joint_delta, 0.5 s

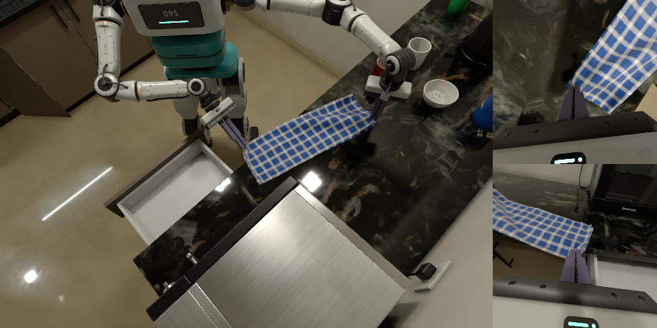R joints 68 2 -96 96 -164 57 70, 471 221 932, 59 59 -56, 71 -71 0, 3. L joints 48 80 -39 58 -101 95 -43, 369 693 957, 0 0 -100, -30 -96 0, 2. Torso joints 400. Camera 1028 339 1900, -44 -9 -89, -4 100 -9

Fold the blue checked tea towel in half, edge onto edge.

R500500500499500500500497 L487472490458489463481522
